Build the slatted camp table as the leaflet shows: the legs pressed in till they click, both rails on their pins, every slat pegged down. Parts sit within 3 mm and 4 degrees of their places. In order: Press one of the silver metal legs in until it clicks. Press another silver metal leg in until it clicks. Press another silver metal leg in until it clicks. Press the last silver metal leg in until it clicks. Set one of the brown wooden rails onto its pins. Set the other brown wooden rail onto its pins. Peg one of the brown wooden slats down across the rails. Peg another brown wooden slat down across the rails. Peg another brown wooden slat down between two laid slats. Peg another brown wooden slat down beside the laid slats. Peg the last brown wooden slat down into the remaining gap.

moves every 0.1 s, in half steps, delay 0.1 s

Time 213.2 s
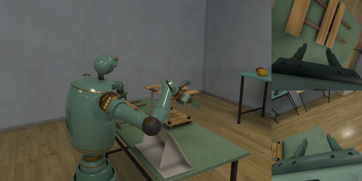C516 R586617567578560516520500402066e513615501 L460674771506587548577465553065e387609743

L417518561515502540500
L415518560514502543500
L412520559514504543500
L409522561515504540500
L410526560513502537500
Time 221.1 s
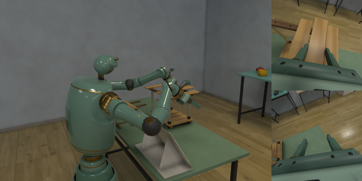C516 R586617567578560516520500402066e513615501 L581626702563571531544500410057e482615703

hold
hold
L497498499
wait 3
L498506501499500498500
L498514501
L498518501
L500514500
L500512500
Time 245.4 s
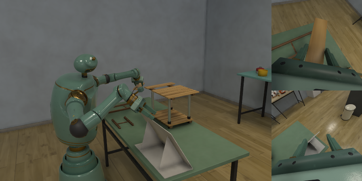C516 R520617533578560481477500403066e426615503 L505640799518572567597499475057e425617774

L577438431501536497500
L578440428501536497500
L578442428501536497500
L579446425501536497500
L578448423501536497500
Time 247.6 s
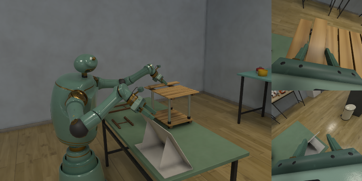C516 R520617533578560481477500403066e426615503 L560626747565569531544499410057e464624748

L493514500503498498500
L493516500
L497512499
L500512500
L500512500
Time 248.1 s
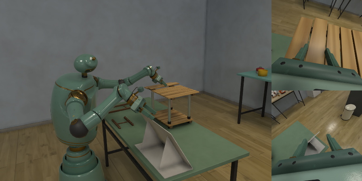C516 R520617533578560481477500403066e426615503 L559629747566568533545500411057e462626749

L497508499
hold
hold
L498500501501500502514
L498500501501500502509
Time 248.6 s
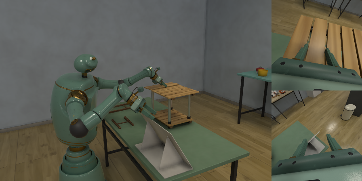C516 R520617533578560481477500403066e426615503 L559631747566568532545499411057e462627749

hold
hold
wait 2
L499496498
L492472495
L483444491
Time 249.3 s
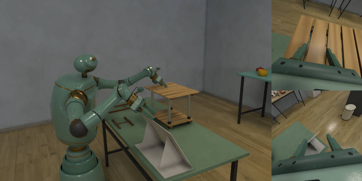C516 R520617533578560481477500403066e426615503 L559631747565568533545500411066e462626749

L466424483
L451418476
L439422471
L433428470
L444444473
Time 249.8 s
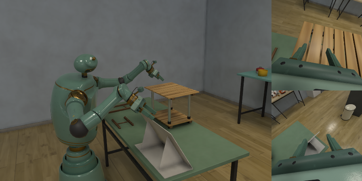C516 R520617533578560481477500403066e426615503 L549613741566568533545500410066e463620750

L460456480
L479476492
L492492498
hold
hold
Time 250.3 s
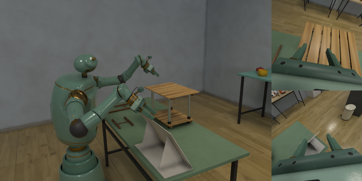C516 R520617533578560481477500403066e426615503 L540604737565568533545500411066e462616751

hold
hold
hold
hold
hold
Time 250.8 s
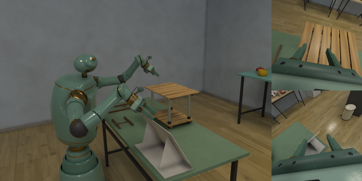C516 R520617533578560481477500403066e426615503 L540604737565568533545500411066e462616751

hold
hold
hold
hold
hold
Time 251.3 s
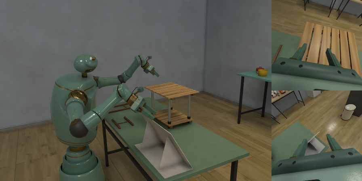C516 R520617533578560481477500403066e426615503 L540604737565568533545500411066e462616751

done
